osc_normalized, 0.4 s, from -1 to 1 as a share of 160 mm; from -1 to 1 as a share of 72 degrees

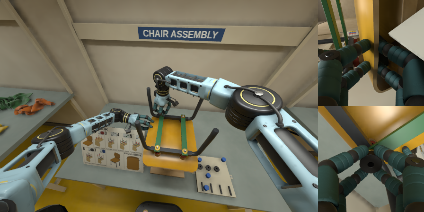R 545 24 1060, 0 0 -100, -80 61 0, 6, tips 19 -11 129, 19 12 131, -19 10 130, -19 -12 131. L 511 87 979, -11 -98 -17, 10 16 -98, 1, tips 19 10 130, 19 -7 130, -19 -6 130, -19 11 130. Base. Camera 137 8 1503, 72 6 -70, 8 -100 0

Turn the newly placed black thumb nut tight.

[0.000, 0.004, -0.002, 0.000, 0.000, 0.401, 0.82, 0.000, -0.004, 0.001, 0.000, 0.015, 0.001, 0.000, 0.016, 0.001, 0.000, -0.015, 0.001, 0.000, 0.000, 0.000, 0.000, 0.000, 0.000, 1.00, 0.000, 0.000, 0.000, 0.000, 0.000, 0.000, 0.000, 0.000, 0.000, 0.000, 0.000, 0.000, 0.000, 0.000, 0.000]
